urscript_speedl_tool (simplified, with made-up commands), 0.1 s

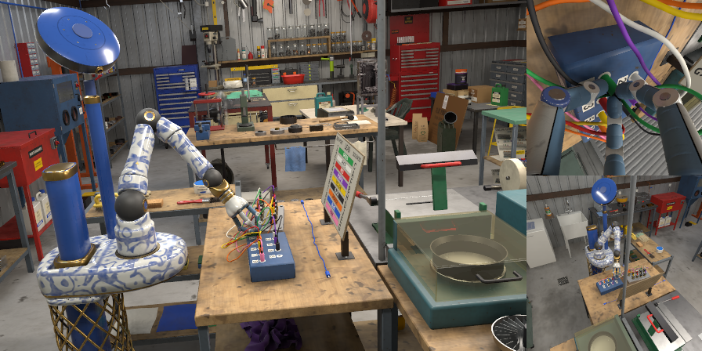R -75 693 1705, 61 75 -27, 69 -66 -30, 9, tips 0 -17 146, 9 5 143, -9 5 143. Base. Camera 1685, -2 27 96, 100 7 0

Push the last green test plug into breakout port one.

speedl(in_tool([-0.001, 0.028, -0.020, 0.00, 0.00, 0.00]), a=5)
rq_move(248)
set_thumb([0.000, 0.000, 0.000])
set_index([0.101, 0.051, 0.067])
set_middle([-0.103, 0.053, 0.067])
set_base([0.000, 0.000, 0.00])
